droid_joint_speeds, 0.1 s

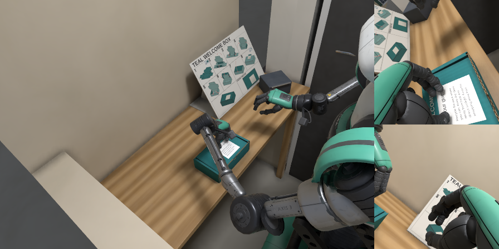R joints -18 68 -30 139 -49 -51 97, 393 -198 152, 65 5 -75, 75 8 66, 16, tips 15 31 124, 23 62 126, 7 62 125, -10 40 66, -21 39 60. L joints 40 13 -42 80 62 -78 -51, 473 -26 83, 0 0 -100, -2 100 0, 33, tips 15 -23 124, 24 -71 125, 6 -71 126, -10 -40 66, -21 -40 60. Torso joints 330. Base. Camera 108 590 910, 47 -54 -70, -82 -55 -13

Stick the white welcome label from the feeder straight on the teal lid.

[0.03, -0.02, -0.01, -0.02, 0.03, 0.02, -0.02, 0.83, 0.000, 0.000, 0.000, 0.000, 0.000, 0.000, 0.000, 0.000, 0.000, 0.000, 0.000, 0.000, 0.000, 0.000, 0.000, -0.15, 0.09, -0.02, 0.20, -0.03, 0.03, 0.06, 0.66, 0.000, 0.000, 0.000, 0.000, 0.000, 0.000, 0.000, 0.000, 0.000, 0.000, 0.000, 0.000, 0.000, 0.000, 0.000, 0.000, 0.000, 0.000, 0.00]
